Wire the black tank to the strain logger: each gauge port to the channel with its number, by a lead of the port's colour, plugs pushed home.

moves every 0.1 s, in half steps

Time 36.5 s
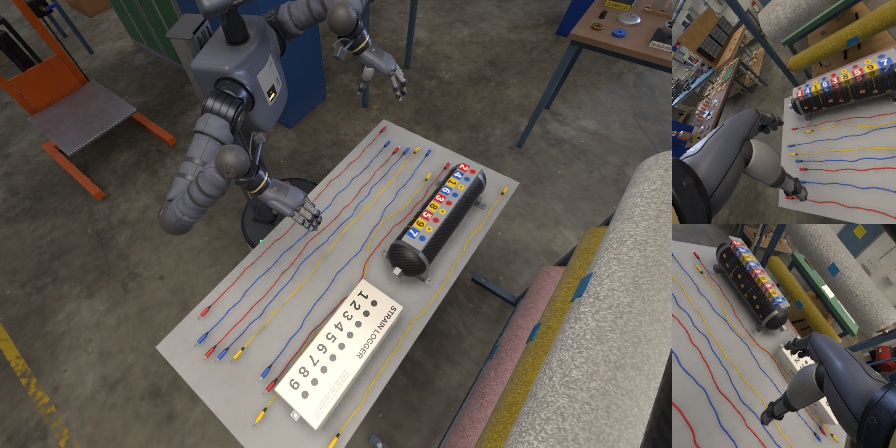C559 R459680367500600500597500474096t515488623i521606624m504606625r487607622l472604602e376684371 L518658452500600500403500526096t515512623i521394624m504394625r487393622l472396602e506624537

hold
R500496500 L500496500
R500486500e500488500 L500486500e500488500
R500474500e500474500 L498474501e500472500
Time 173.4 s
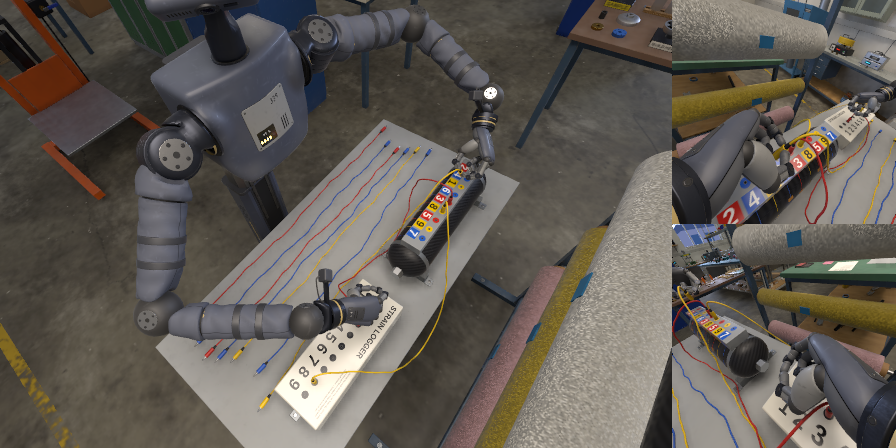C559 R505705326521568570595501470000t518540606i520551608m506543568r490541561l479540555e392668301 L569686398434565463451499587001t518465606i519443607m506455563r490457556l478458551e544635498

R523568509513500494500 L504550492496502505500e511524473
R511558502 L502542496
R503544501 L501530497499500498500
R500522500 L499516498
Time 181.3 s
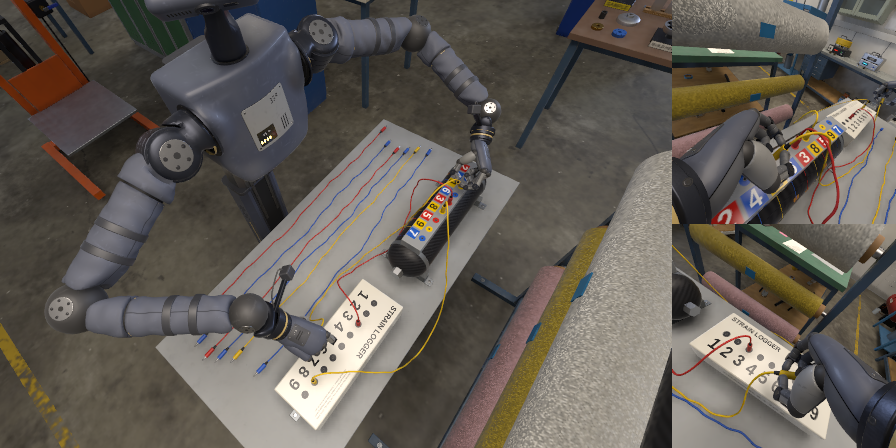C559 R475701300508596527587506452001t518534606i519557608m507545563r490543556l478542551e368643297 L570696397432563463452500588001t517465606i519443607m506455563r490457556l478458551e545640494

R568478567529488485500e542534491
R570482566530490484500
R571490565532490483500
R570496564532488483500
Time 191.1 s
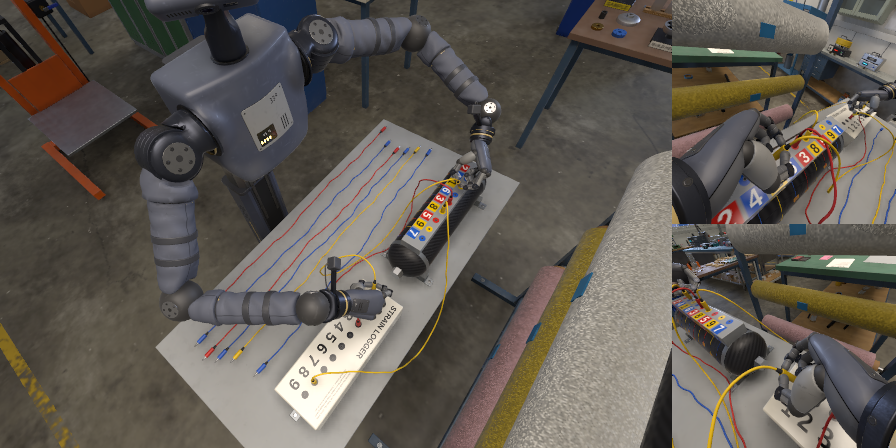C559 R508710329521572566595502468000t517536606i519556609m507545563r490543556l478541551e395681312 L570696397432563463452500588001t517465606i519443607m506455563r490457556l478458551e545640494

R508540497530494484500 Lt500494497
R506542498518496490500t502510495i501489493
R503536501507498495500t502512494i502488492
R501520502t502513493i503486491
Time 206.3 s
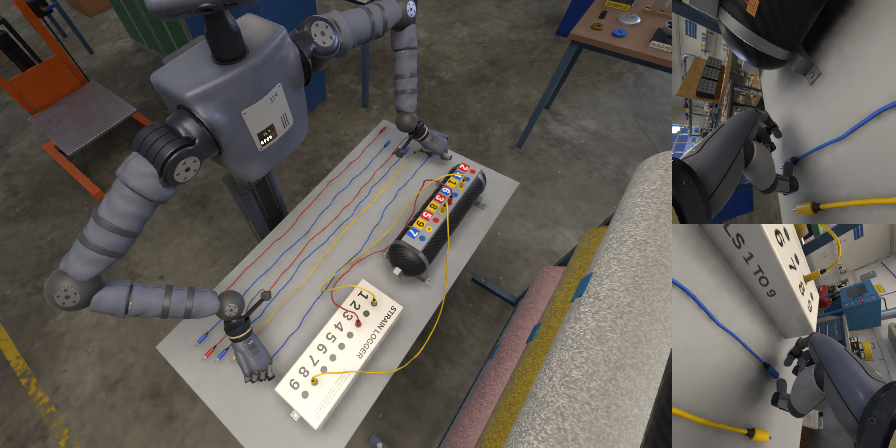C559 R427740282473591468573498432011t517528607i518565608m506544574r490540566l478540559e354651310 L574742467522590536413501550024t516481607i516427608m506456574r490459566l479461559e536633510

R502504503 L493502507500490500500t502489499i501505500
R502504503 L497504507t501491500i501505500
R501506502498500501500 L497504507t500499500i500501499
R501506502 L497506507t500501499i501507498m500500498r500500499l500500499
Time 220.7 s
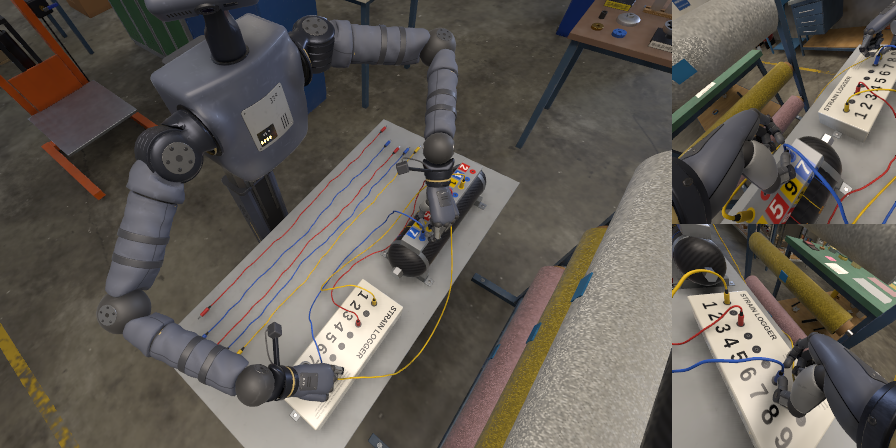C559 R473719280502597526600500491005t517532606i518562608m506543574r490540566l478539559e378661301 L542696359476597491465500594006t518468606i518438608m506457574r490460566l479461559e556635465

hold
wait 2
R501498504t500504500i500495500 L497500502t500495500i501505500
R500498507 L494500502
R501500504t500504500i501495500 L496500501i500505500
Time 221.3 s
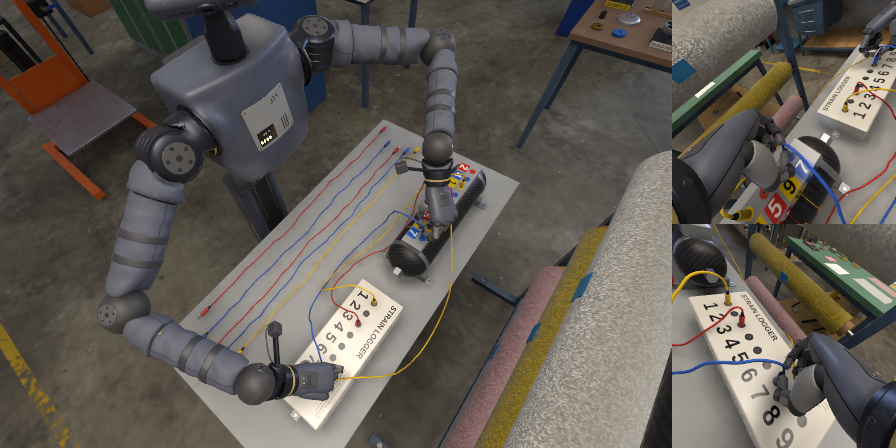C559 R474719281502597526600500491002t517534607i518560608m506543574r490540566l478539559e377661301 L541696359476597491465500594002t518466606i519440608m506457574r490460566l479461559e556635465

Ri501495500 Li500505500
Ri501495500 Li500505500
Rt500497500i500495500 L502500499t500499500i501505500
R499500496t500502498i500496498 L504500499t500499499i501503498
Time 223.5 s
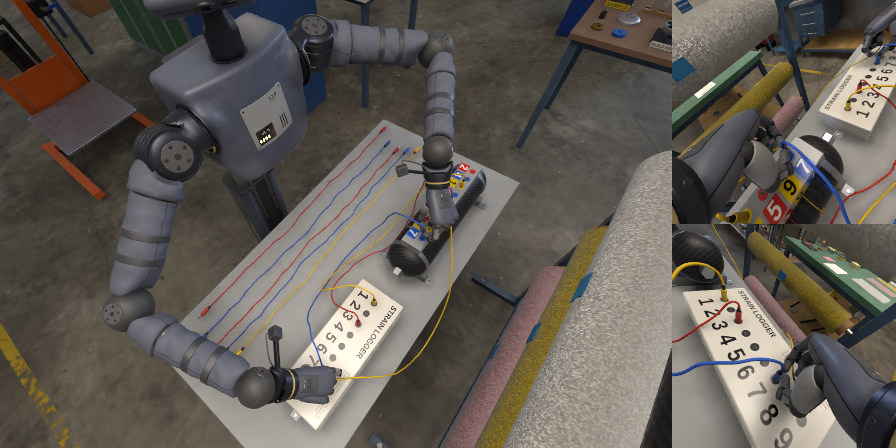C559 R474722279503597525600499490000t515536605i519553607m506544563r490542556l478542551e379663301 L542698359477597489465502594000t518464606i519446608m506455563r490458556l478458551e556637465

R499516503t501504498i501496498r500499500l500500501 L499516503t500491500i501508498m500500502r500500501l500501501
R501506502t500499500i500501500l500499501 L501506502t498510510i498488509m500501506r500501504l501502505
R501502502t500497500i500502500r500499500 L503504501t497527514i496469513m500501507r500502508l501503506e502492499
R500500500t500496500i500504500 Lt498531512i497466511r500501505l501502507
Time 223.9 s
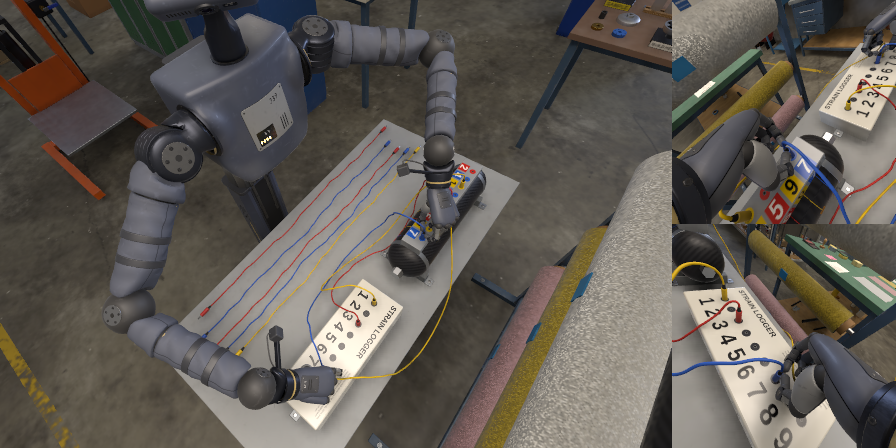C559 R474722279502597526600500491000t516536605i519553606m506544563r490541556l478541551e379662301 L543698359476597491465500594011t516472615i516434617m506456568r490459560l479460555e556636465

R499496498t500495501i499505501 L502500499t498523506m500500506
R499492496t501494501i499509501m500499505r500499504l500500502 L503492501i500493500r500500502
R500486493t501497501i498508501m500500506r500499503l501499505 L508484504t499503500l500500501
R498480489m500500506r500499507 L512478507r500500502
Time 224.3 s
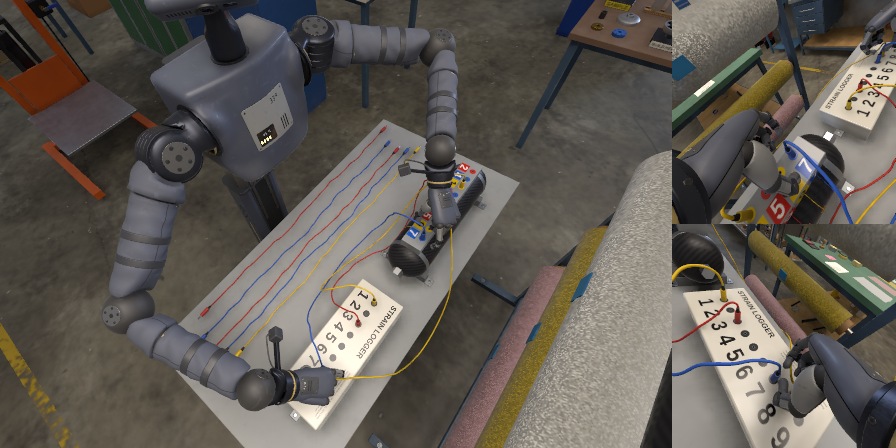C559 R474720278502597526600501491009t516529606i518563607m506544567r490540559l478540553e379662301 L543697360476597491465500594045t514494620i515412621m506456574r490459564l479461559e556635465

R495470489m500500506l500500502 L515468514r500500502
R490464492t501500500i500501500m500499505l500500502 L518458526t501500500
R478462496497504499500r500500502 L523456547502498496500
R465466502494506502500m500500502r500500502 L526460570504496495500
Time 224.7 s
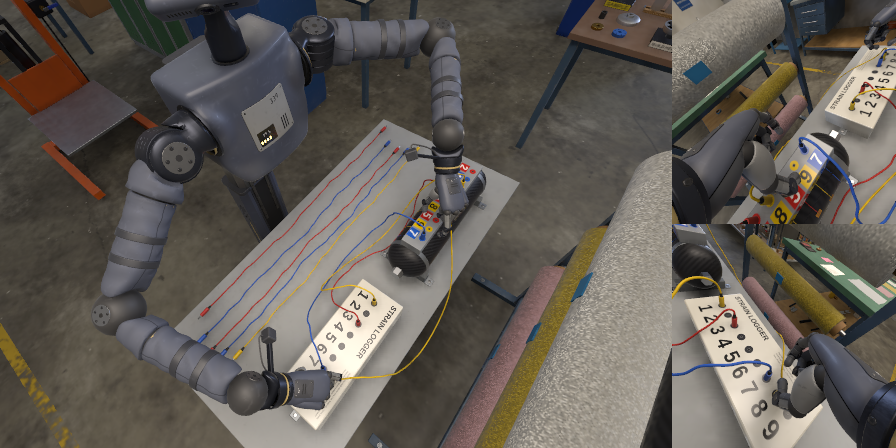C559 R471713276502597525599500490010t517529606i518565608m506543573r490540564l478540557e375657300 L548689366477597491464500593045t515494620i515412621m506456574r490459566l479461559e556630472

R458474509489508505500l500500502 L525470587506492491500
R453484513487510506500 L524482595508490490500
R450490515486512505500 L523494598508490490500
R449496513486514505500l501499501 L523502598509490489500
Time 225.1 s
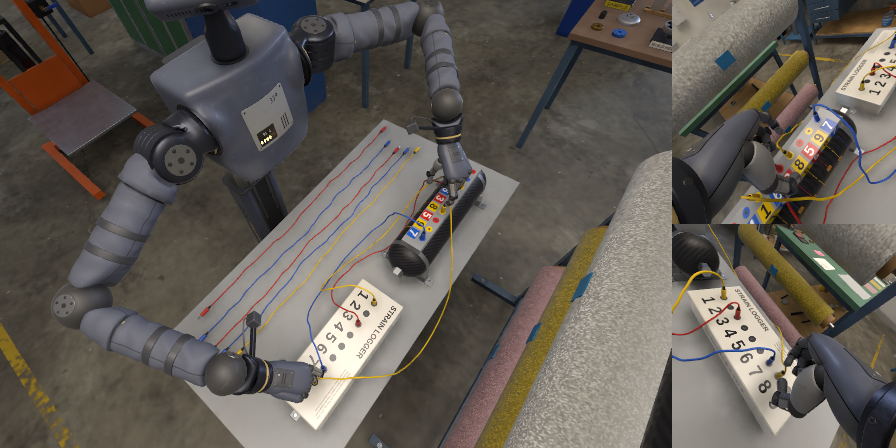C559 R461709278500599516598503482010t517529606i518565608m506543574r490540566l478540559e364646300 L554684386485599494458499591045t515494620i515412621m506456574r490459566l479461559e550626491

R450502515486512505500 L521508597511490488500
R448506516485512506500 L519514599511490488500
R448508516486512507500 L518520597509488489500
R448510516487512506500 L518524597508488487500
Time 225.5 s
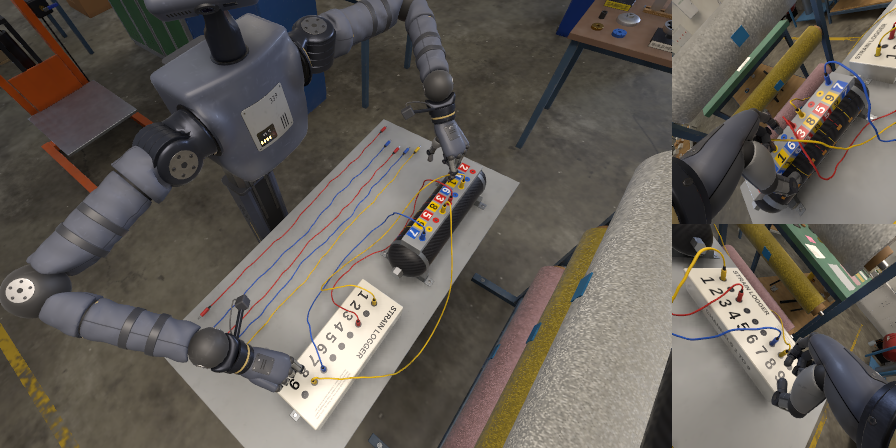C559 R449710281497600504596504472010t517529606i518565608m506543574r490540566l479539559e356628301 L558687408494600500450497586045t515494620i515412621m506456574r490459566l479461559e539623507

R448512516486514505500 L517528595510488486500
R446514517485514506500 L514530595510488486500
R446516517485514506500 L514534595511488488500
R447518514485514506500 L513538593510488486500e447488543
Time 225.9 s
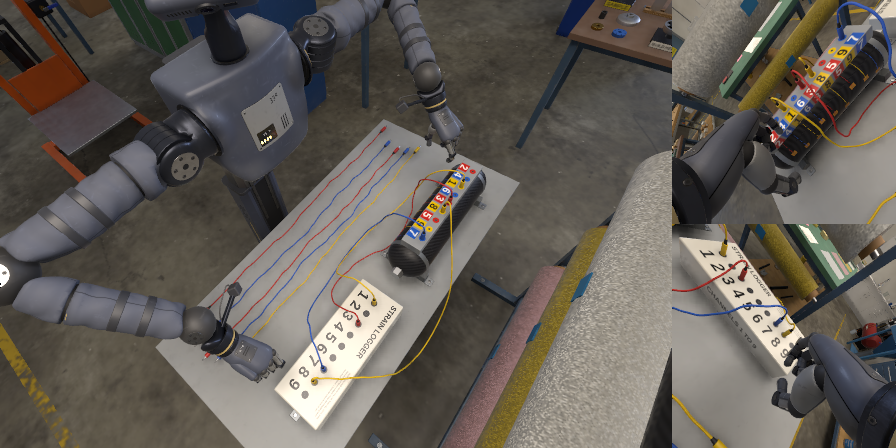C559 R437713285493600494592504462010t517529606i518565608m506543574r490540566l479539559e356614301 L562693429504600507442496581045t515494620i515412621m506456574r490459566l479461559e526620520

R449520513483514507500 L510542590510488486500e450490537
R449522513483514507500 L509544588510488486500e455492530
R449524513483516507500 L509550588511488485500
R450528515483516507500 L507554585511486485500
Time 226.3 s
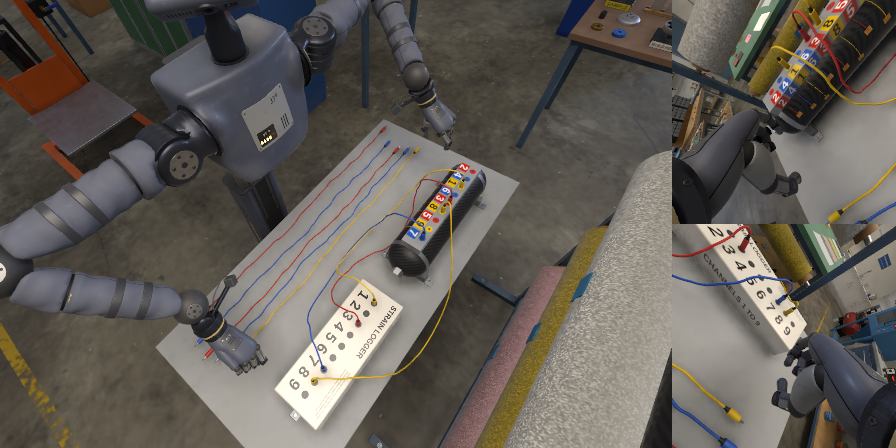C559 R425717287486597482587503452010t517529606i518565608m506543574r490540566l479539559e354612302 L565703450514598516434498575045t515494620i515412621m506456574r490459566l479461559e516618527

R452532516483516507500 L503560583511486485500
R451536514481516508500 L503564578510486483500
R453542513480514506500 L500570570512486482500
R457548512483514507500 L498574562513486484500e533512485
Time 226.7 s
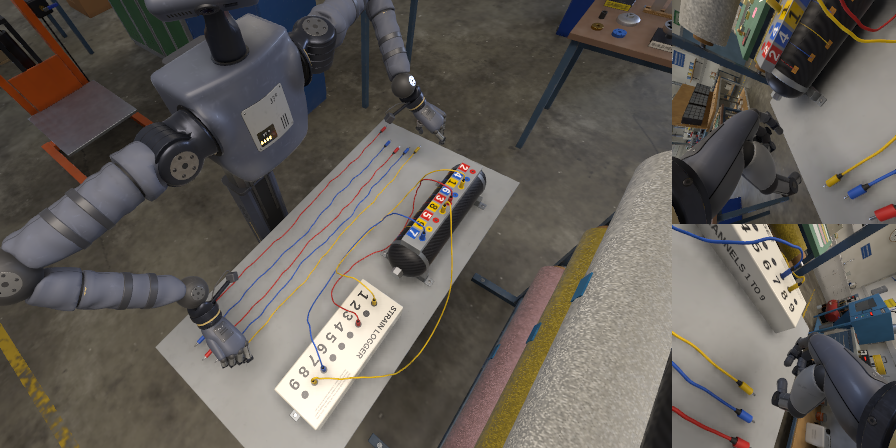C559 R415725290479593471581500441010t517529606i518565608m506543574r490540566l479539559e354619302 L565718468523594526426500567045t515494620i515412621m506456574r490459566l479461559e514619528

R468552510487512506500 L497572546508490487500e553512468
R479552505492506503500 L495568528506494491500e559516462
R489546502497502502500 L496558512e553520464
R494538502 L498544504
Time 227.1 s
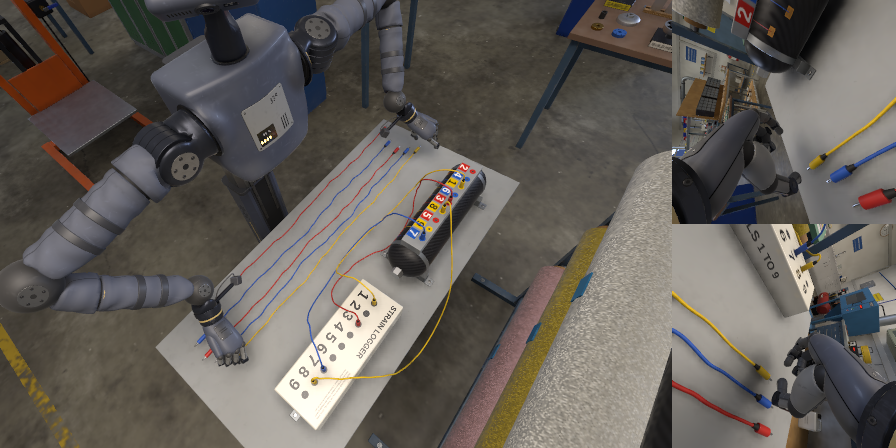C559 R409736291475591466578498437010t517529606i518565608m506543574r490540566l479539559e354630303 L564732475528591532423502563045t515494620i515412621m506456574r490459566l479461559e525622521

R498522501 L499524503
hold
R500500500
hold
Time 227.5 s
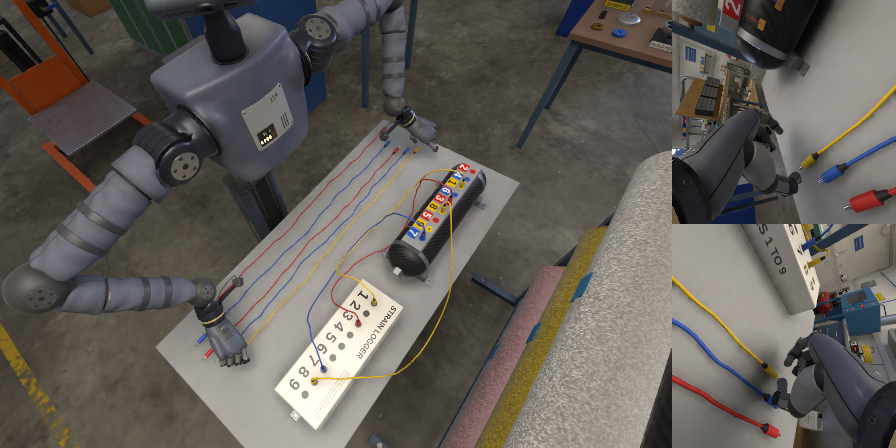C559 R409739292475591466578498437010t517529606i518565608m506543574r490540566l479539559e354633303 L564735475528590532423502563045t515494620i515412621m506456574r490459566l479461559e528624518

hold
hold
hold
L502500499
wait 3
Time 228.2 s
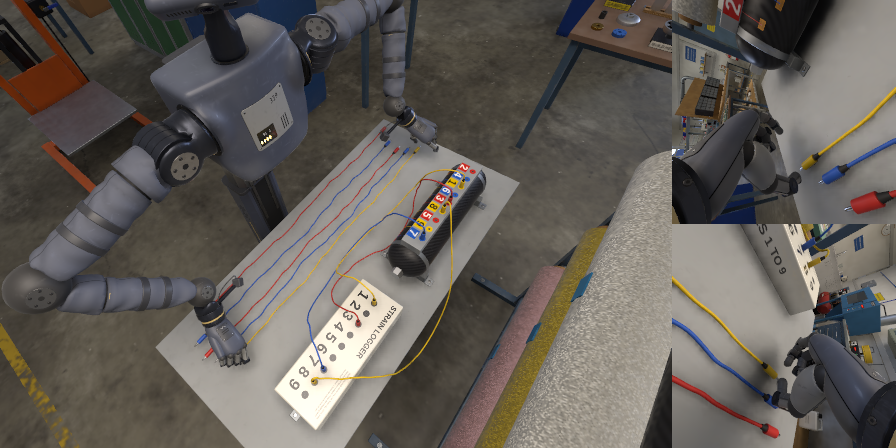C559 R409739291475591466578498437010t517529606i518565608m506543574r490540566l479539559e354633303 L565735475528590532423502563045t515494620i515412621m506456574r490459566l479461559e528624518

L494506495500498500500
L489514491
L488518489
L489518488
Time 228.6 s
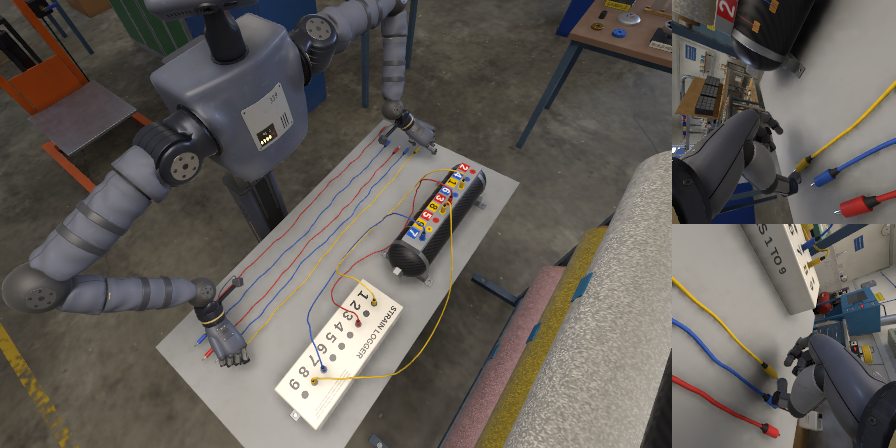C559 R409739291475591466578498437010t517529606i518565608m506543574r490540566l479539559e354633303 L563738473528590532422502562045t515494620i515412621m506456574r490459566l479461559e531626516

L493518493e508514490
L499516498e504512495
L498514501e502510496
L502510499
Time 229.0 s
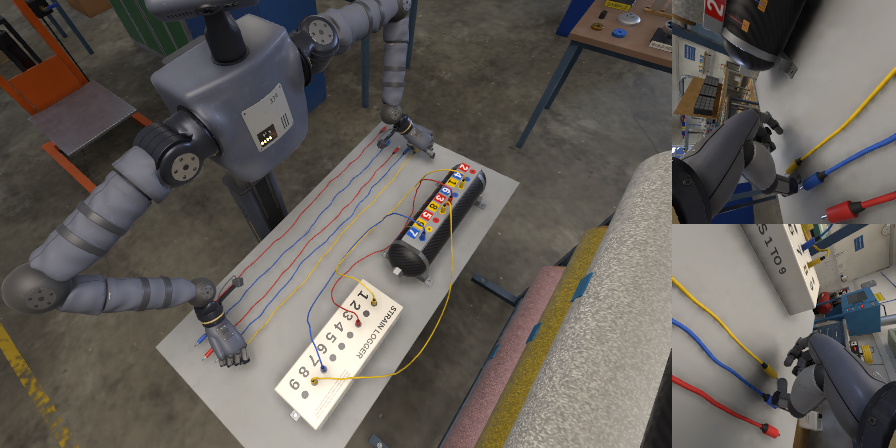C559 R409739291475591466578498437010t517529606i518565608m506543574r490540566l479539559e354633303 L562741472528591532422502563045t515494620i515412621m506456574r490459566l479461559e532629514

L509506492
L517502486t500499500
L523502484
L523502484
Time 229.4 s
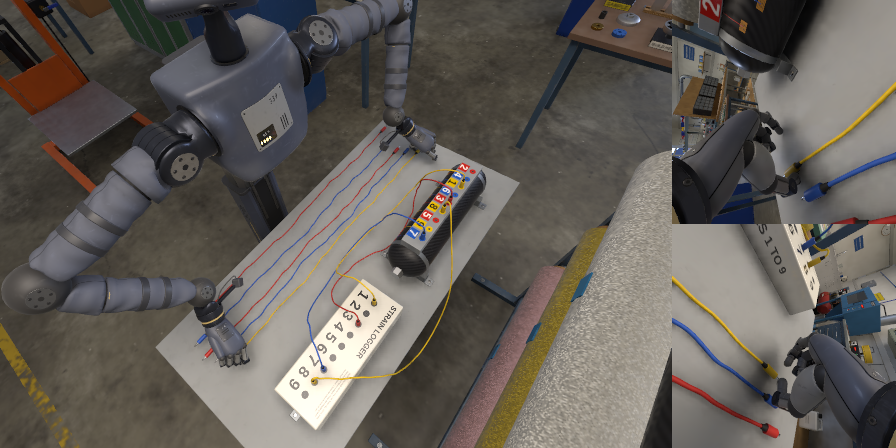C559 R409739291475591466578498437010t517529606i518565608m506543574r490540566l479539559e354633303 L565742470528590532422501563045t514494620i515412621m506456574r490459566l479461559e533630513

L513502491
L505502497497500499500
Lt502498500
hold
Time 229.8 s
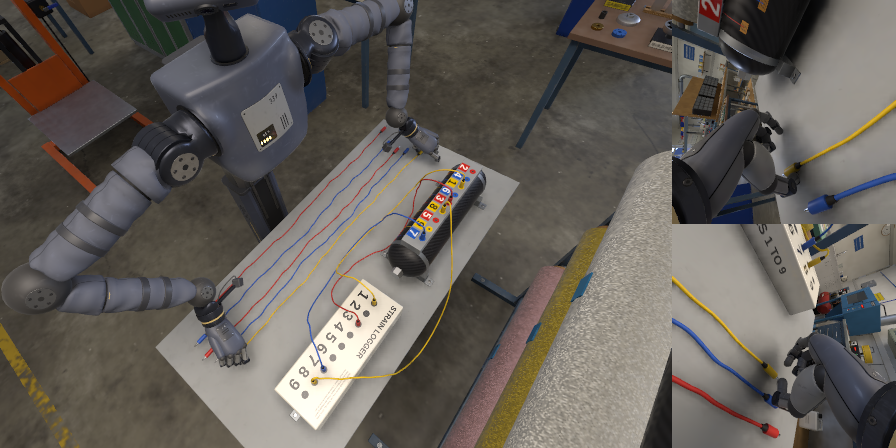C559 R409739291475591466578498437010t517529606i518565608m506543574r490540566l479539559e354633303 L566742469527591532422502562045t513494620i515412621m506456574r490459566l479461559e534630512

hold
R500502500 L490502507500494500500t503497498i500504494
R501504502 L482500512500488500500t503490490i501512487
R502506503 L485502513t503489487i501512488
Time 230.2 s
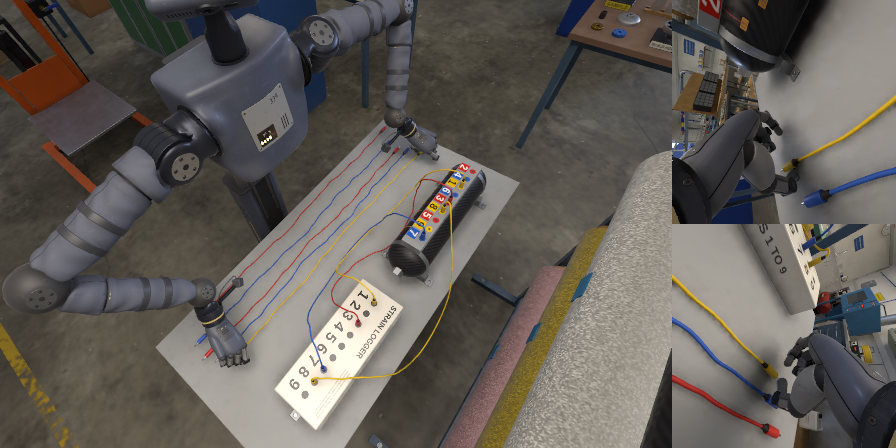C559 R409739292475591466578498437010t517529606i518565608m506543574r490540566l479539559e354633303 L564742470526591533419501559037t515489617i515419615m506456574r490459566l479461559e534630513

R501506502 L492502510t501491489i501510493
R501506502 L497504509t501493495i501508498
R501506502 L497506507t501491499
R501506502 L498506504t501491500i500505500
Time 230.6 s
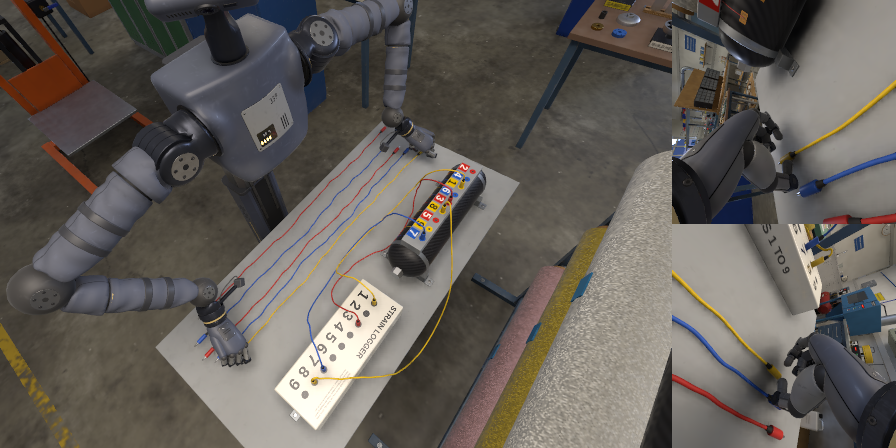C559 R409741292475591466578498437010t517529606i518565608m506543574r490540566l479539559e354635304 L563743472526591533419502558019t517478607i517431608m506456574r490459566l479461559e533630513

R502504503 L496506505t500497500i500501500
R502504503 L496504505t500502499i501504499m500500499r500500499
R501506502 L495500503t500503500i500503500m500500501r500501500
R501506502 L495500503t500498500
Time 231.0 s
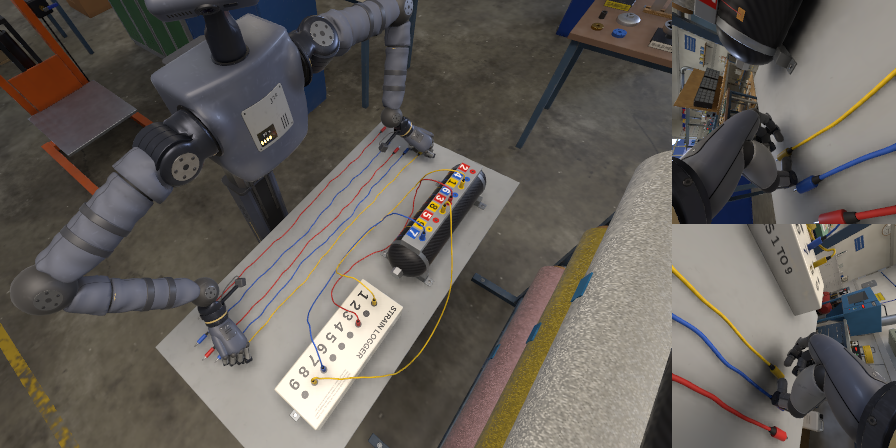C559 R410742292475591466578498437010t517529606i518565608m506543574r490540566l479539559e354636304 L563744473526591533419502558015t517475606i518434607m506456573r490459565l479461559e533631513

R501506502 L495500503t501496500r500500501
R501506502 L495500503t501496498i501505498m500500499r500500499
R501506502 L495500503t500498500i500500499m500501500r500499500
R501510502 L497504502t500498499i500503499m500500499
